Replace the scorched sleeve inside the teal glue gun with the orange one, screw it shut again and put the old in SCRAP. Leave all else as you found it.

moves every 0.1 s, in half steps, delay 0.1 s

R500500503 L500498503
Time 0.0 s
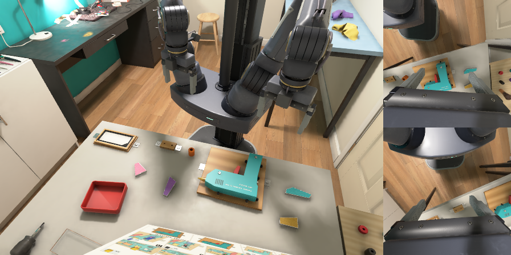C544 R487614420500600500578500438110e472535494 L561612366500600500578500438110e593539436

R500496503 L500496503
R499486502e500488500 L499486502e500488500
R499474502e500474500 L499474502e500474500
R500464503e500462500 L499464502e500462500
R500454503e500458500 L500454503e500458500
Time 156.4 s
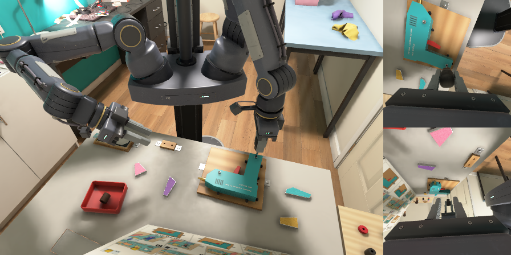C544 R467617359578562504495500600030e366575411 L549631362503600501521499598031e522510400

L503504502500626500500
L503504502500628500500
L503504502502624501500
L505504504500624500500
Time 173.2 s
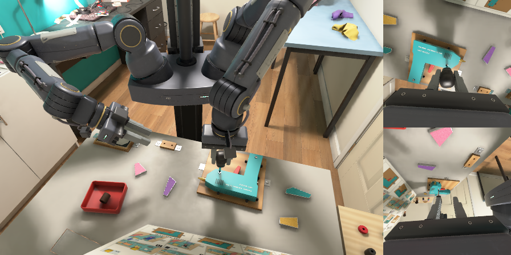C544 R467617359578562504495500600030e366575411 L518631347500600503402499520031e561521387

L502486501500518500500
L503484502500454500500
L503490502499406502500
L503496502500380500500
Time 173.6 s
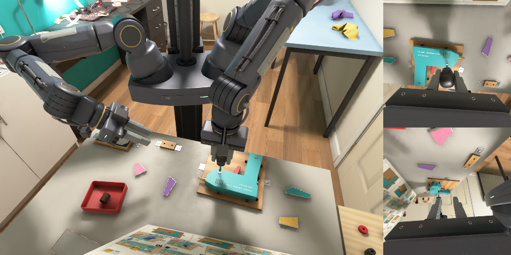C544 R467617359578562504495500600030e366575411 L518629347500600503402499517031e563521387

L503496502500378500500e464476510
L502496501500374500500
L502496504500376500500
L502498504500376500500
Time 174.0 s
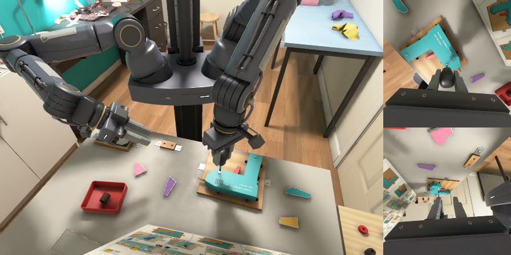C544 R467617359578562504495500600030e366575411 L519629347498600501424499435031e556516390

L503496502500378500500
L503496502500376500500
L502496504500374500500
L499496504500374500500e444484517
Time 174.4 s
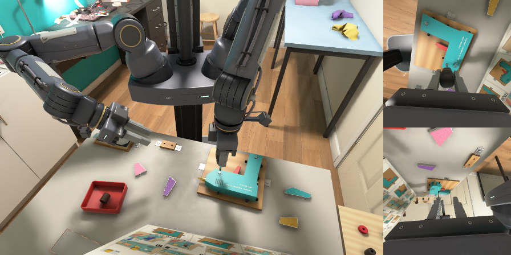C544 R467617359578562504495500600030e366575411 L519628347497600499504499400031e549512393

L499496504500376500500
L500496503500378500500
L502496504500378500500
L500496503500376500500
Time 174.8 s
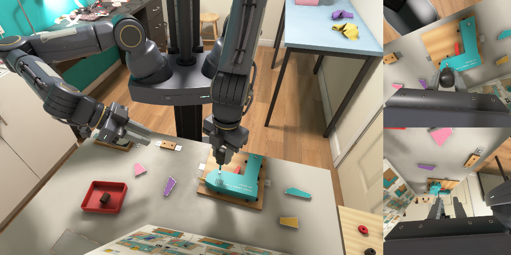C544 R467617359578562504495500600030e366575411 L519628347499600497580499440031e537509397

L500496503500376500500
L499496502500376500500
L500496503500374500500
L500496503500374500500e435512512
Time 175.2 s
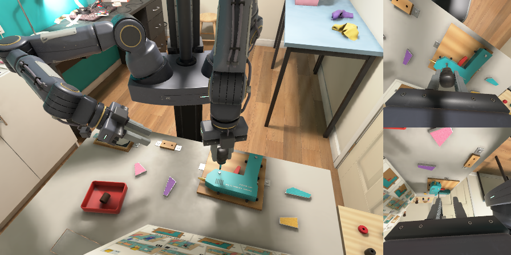C544 R467617359578562504495500600030e366575411 L518627347501600498599499514031e526509400

L502496501500374500500
L500496500500376500500
L500498500500376500500
L500498500500376500500
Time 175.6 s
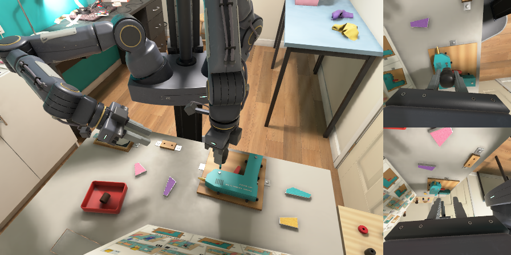C544 R467617359578562504495500600030e366575411 L518626347503600500540499592031e513512402

L503496500498378499500
L503496500498378499500
L502496501500374500500
L502496501500374500500e454532504
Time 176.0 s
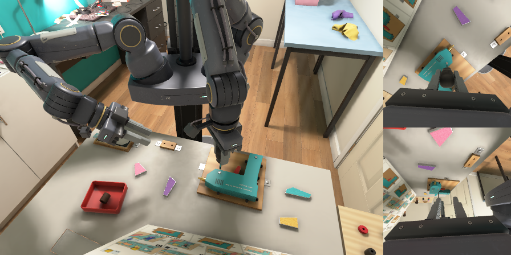C544 R467617359578562504495500600030e366575411 L518626347502600502464499593031e503516404

L504496501500386500500
L504498501500426500500
L503500502500472500500
hold
